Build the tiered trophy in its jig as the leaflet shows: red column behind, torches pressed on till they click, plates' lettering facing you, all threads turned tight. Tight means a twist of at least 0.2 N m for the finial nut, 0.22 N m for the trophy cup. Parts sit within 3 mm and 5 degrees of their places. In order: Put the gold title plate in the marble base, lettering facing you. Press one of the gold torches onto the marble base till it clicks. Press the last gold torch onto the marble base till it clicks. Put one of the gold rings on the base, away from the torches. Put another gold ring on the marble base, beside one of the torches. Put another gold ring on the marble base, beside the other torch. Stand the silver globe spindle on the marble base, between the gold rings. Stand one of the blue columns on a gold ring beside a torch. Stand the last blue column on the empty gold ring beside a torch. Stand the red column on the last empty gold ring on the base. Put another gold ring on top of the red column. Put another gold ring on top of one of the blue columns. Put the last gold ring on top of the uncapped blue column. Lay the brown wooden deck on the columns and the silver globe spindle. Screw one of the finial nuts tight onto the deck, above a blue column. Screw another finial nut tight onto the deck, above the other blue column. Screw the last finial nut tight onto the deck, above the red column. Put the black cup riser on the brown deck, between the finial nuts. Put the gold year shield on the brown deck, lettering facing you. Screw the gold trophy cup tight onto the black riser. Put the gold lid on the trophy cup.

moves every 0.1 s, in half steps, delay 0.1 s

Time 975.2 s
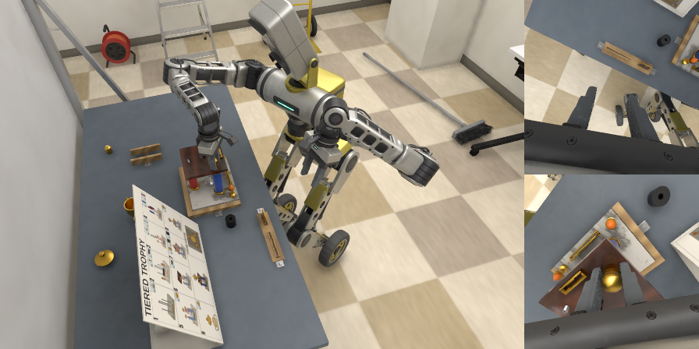C547 R452739481500600500457500410025e419685546 L526707434474595485451500587042e599695433

R495500504500610500500
R495500504500610500500
R498500505502612499500e507478505
R498500505502612499500
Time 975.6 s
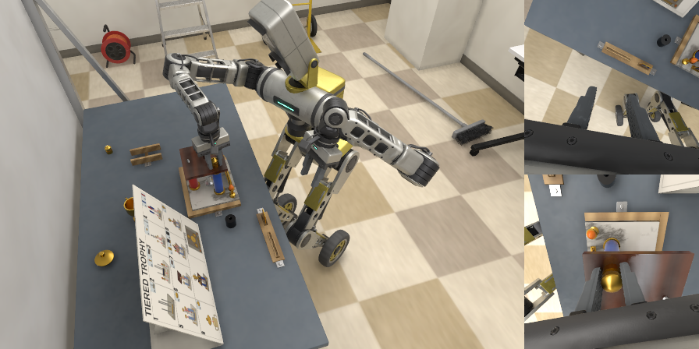C547 R452739481500600499404500471025e420682547 L526707434474595485451500587042e599695433

R498500505502610499500
R498500505502610499500
R500500504502610499500e512474506
R500500504501610497500
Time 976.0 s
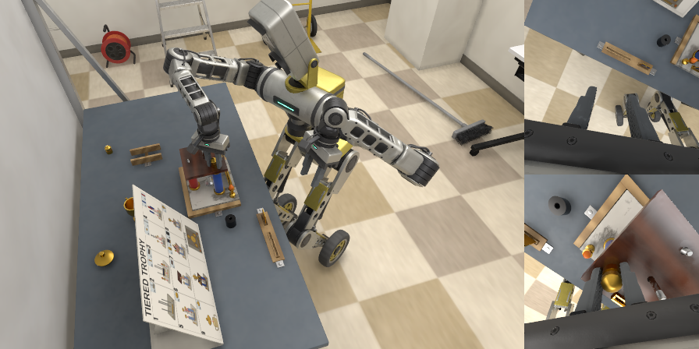C547 R451739481500600499409500542025e421678547 L526707434474595485451500587042e599695433

R500500504501610497500
R500500504501610497500
R502500504501610497500e515472504
R502500504501610497500
